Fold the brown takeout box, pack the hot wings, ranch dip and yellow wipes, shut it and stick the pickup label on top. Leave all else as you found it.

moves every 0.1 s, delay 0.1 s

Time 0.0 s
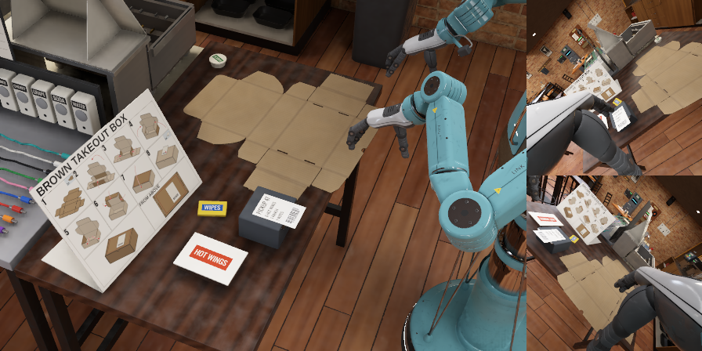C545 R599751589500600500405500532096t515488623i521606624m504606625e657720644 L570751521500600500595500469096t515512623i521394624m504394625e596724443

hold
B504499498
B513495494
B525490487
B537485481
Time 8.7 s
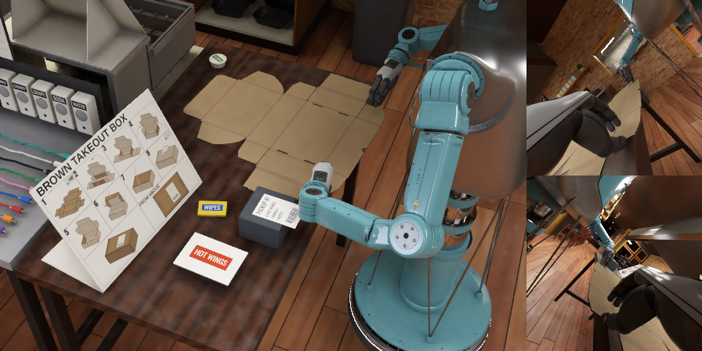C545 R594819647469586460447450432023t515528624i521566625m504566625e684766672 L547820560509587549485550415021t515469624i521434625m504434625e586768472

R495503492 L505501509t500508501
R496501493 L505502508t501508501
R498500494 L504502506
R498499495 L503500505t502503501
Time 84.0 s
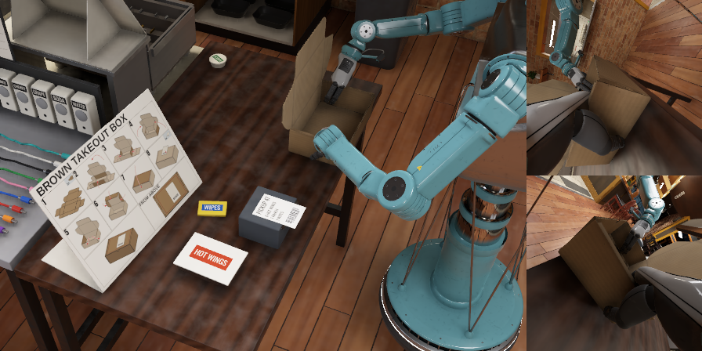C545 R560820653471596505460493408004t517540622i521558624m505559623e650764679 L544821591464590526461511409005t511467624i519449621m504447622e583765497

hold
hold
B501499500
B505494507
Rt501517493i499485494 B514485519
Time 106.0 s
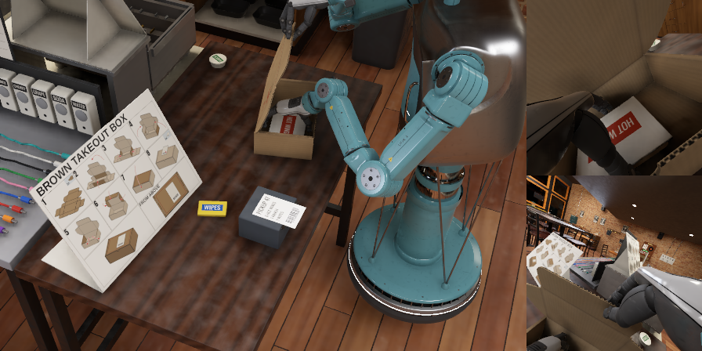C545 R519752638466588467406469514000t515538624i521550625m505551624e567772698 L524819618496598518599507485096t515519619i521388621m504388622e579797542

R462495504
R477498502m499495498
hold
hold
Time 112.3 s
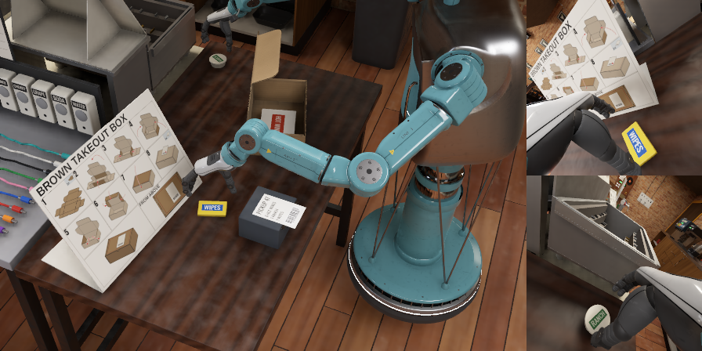C545 R469805704493599488417501556079t515500625i521594626m504594625e565754711 L473806540500600500600500500096t516509624i521398625m504397625e565767515

R499501499
R500513499
R501528500i500499500m500499500
R501532500t500502500
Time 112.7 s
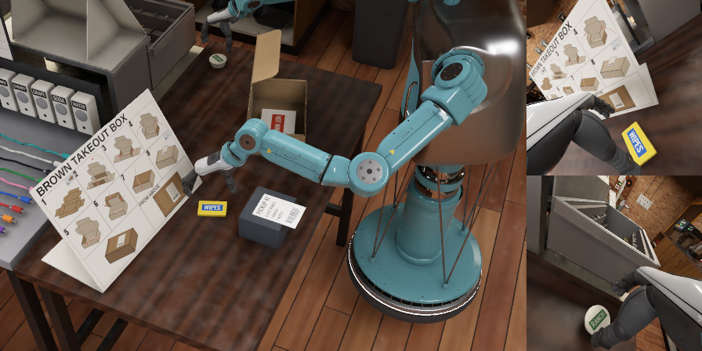C545 R469809703492599488417500556079t515500625i521594626m504594625e565756710 L473806540500600500600500500096t516509624i521398625m504397625e565767515

R500527500t501500500i500500499
R500521500t500504500i500496500m500495500
R500516500t500504500i500495500
R500509500i500494500m500495500
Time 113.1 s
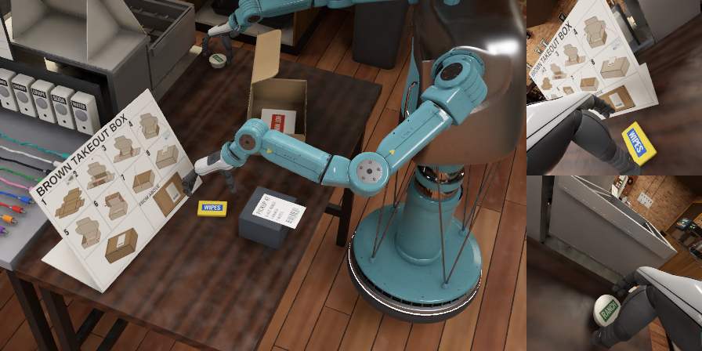C545 R469820703492599488417500556074t515502625i521591625m504591625e565760707 L473806540500600500600500500096t516509624i521398625m504397625e565767515

Rt500504500i500495500m500495500
Rt500504500i500495500m500495500
Ri500494500m500495500
Rt500504500i500495500m500495500
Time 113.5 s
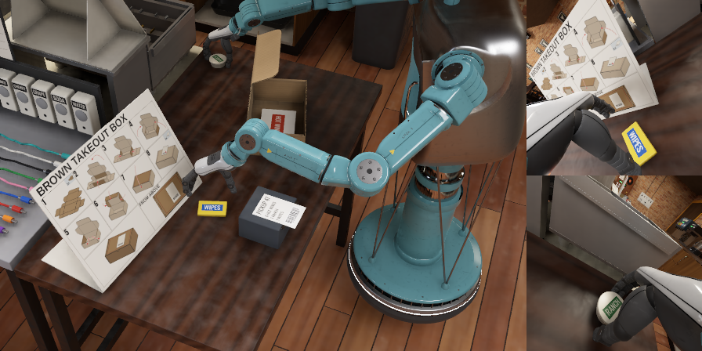C545 R469821703492599488417500556063t515507625i521585625m504585625e565761706 L473806540500600500600500500096t516509624i521398625m504397625e565767515

Rt500504500i500495500m500495500
Rt500504500i500495500m500495500
Rt500504500i500495500m500495500
Rt500504500i500495500m500495500
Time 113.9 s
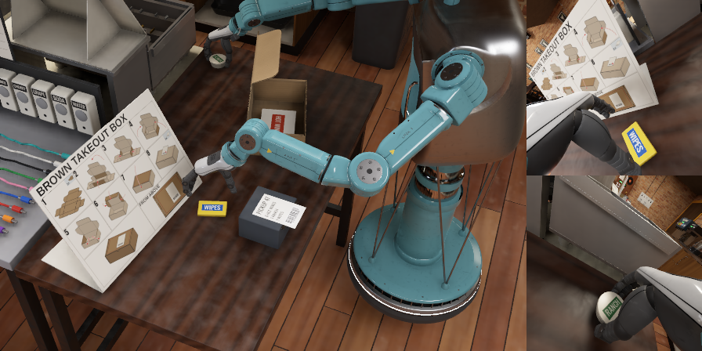C545 R469821703492599488417500556052t515511625i521578625m504578625e565761706 L473806540500600500600500500096t516509624i521398625m504397625e565767515

Rt500499500i501500500m500495500
Rt500501500i500499500m499500500
Rt500507499i500496499m500499499
R500496500t501514499i499493499m500498499
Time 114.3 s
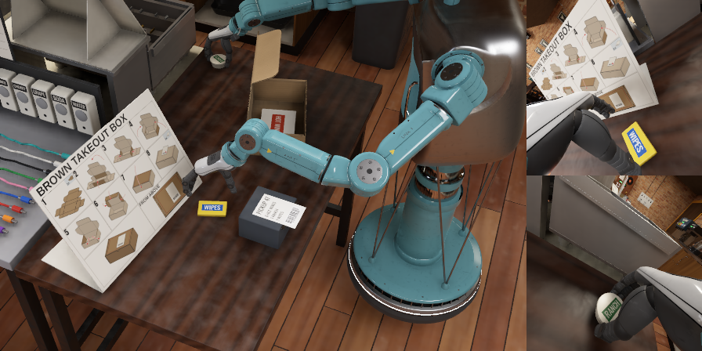C545 R469821703492599488417500556051t515510625i521577625m504576626e565761706 L473806540500600500600500500096t516509624i521398625m504397625e565767515

R500490500t501514499i500492499m500496499
R499483500t501514499i500490499m500494499
R500477501
R501463500
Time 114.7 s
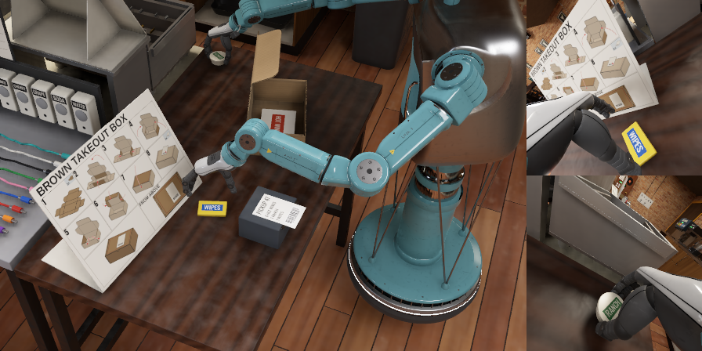C545 R469816703492599488417500556047t515513624i522576625m504576625e565758709 L473806540500600500600500500096t516509624i521398625m504397625e565767515

R503451499500499500500e501479517
R518453494500498500500e510482528
R537464488500497500500e522490537
R552480492500494499500e533497543
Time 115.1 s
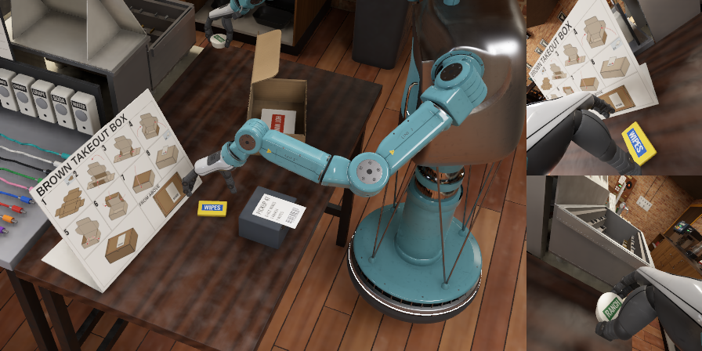C545 R474798701492599488416499554047t515513624i522575625m504575625e570752720 L473806540500600500600500500096t516509624i521398625m504397625e565767515

R560493501500492499500
R563500505499491499500
R563501505499491499500
R560501493499491498500
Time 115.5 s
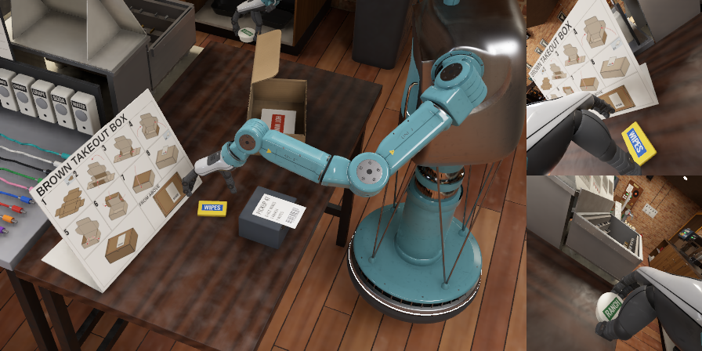C545 R499794701492599488410499544047t515513625i522575625m504575625e590752738 L473806540500600500600500500096t516509624i521398625m504397625e565767515

R556501477499490498500
R548501460500490499500e513497507
R540501447500491499500e494503496
R525500440500491499500e476510485
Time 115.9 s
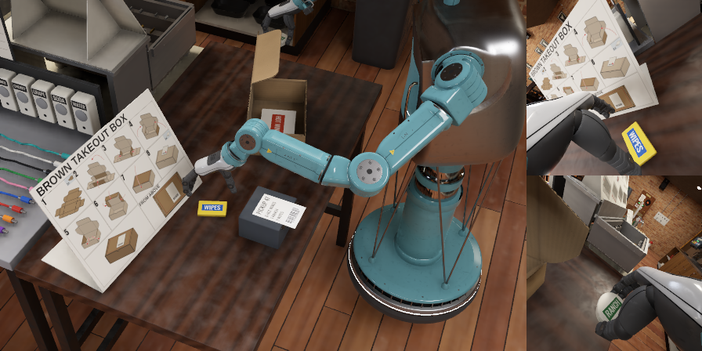C545 R522794689495599487405499532047t515513624i522575625m504575625e596751742 L473806540500600500600500500096t516509624i521398625m504397625e565767515

R509501438499491499500e465515475
R498501438499491499500e459515467
R494500438500490499500e459513461
R486504440500490500500e462511458
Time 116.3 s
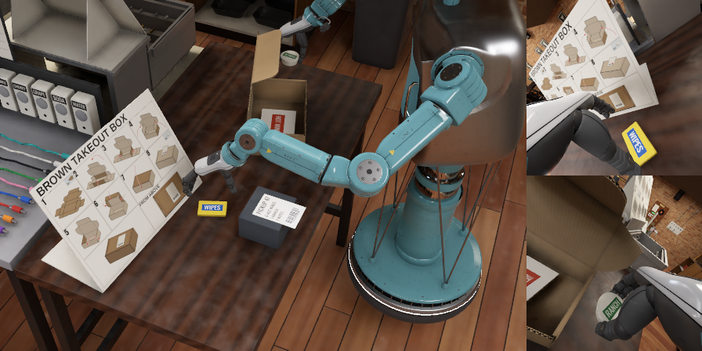C545 R525794663497599486402500519047t515513624i522575625m504575625e580757729 L473806540500600500600500500096t516509624i521398625m504397625e565767515

R477510444499490500500e467510457
R480510462499492500500
R490504484
hold
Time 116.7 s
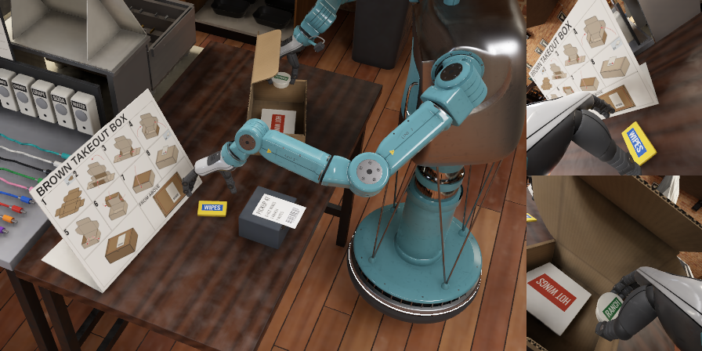C545 R517797643500599486400501506047t515513625i522575625m504575625e570760716 L473806540501600500600499500096t516509624i521398625m504397625e565767515

hold
Rt500514498
R500500500
R499503500 L500505500
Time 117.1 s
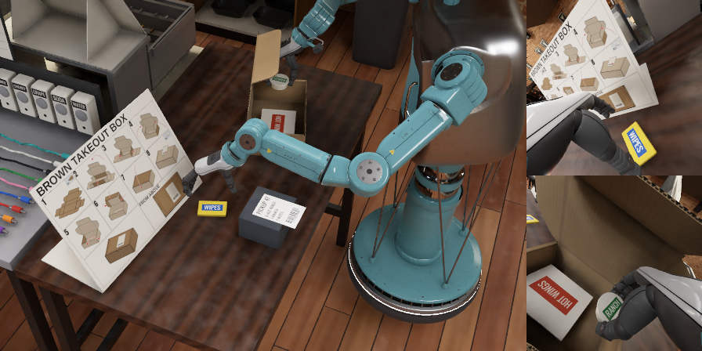C545 R517797643499599485400500506047t515513624i522575625m504575625e570760716 L473806540500600500600500500096t516509624i521398625m504397625e565767515

R497511500 L500519500500501500500
R495522500 L499531501500502500500t500498500i500501500m500501500
R496531500 L500531500t500494501i500504501m500503500
R499536500 L500524500t499496500i500503500m500504500
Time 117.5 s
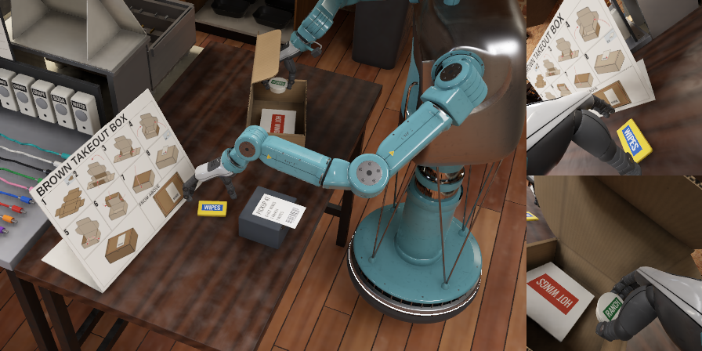C545 R516804643500599485400500506047t515513624i522575625m504575625e572764716 L473815540501600500600499499095t516508624i521399625m504398625e566770517

R500536500e506514498 L500519500t499495500i500505500m500506500
R500531500e505511498 L500514500t500496499m500506500
R500522500e504508498 L500507500t500496500i500504500m500505500
R501513500t500509499i499494499m500496499 Lt500495500i500504500m500505500
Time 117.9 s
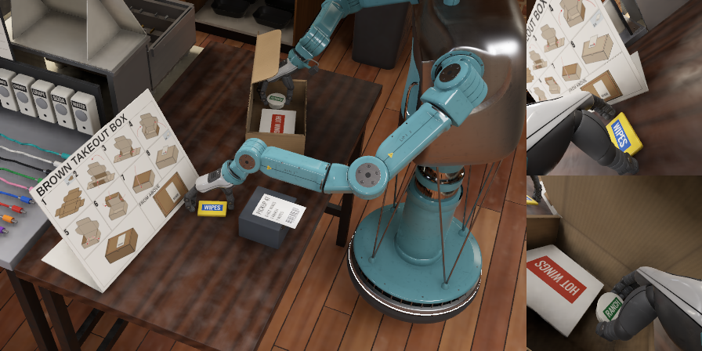C545 R516818643499599485400500506047t515513624i522575625m504575625e574769715 L473822540500600500600500499082t515501624i521404626m504404625e566772518

Rt500502500i500499500m500499500 Lt500494500m500506500
R500502500t500499500i500501500m500501500 Li500504500
Rt500499500i500502500m500502500 Lt500495500i500504500m500505501
Rt500499500i500502500m500502500 Lt499500500i501500500m500500501
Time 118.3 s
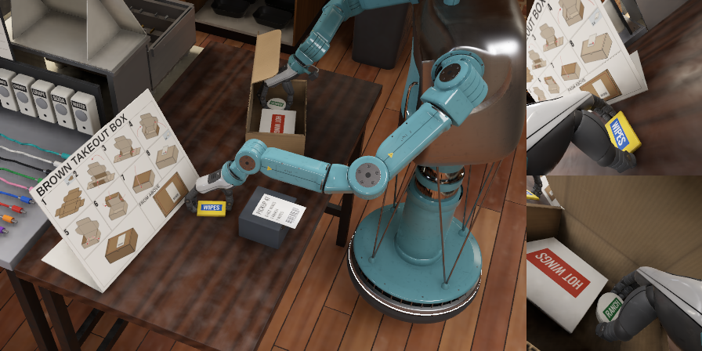C545 R516821643499599485400500506050t515511624i521577626m504577625e574770715 L473822540500600500600500499073t515496624i521408626m504408625e566772518

Rt500498500i500502500m500503500 Lt500494500i500501500m500502500
Rt500494500i500508500m500508500 Lt500489501i500504501m500503500
Rt500493500i500510500m500509500 Lt501485500i500508501m500505500
Rt500496500m500507500 Lm500506500
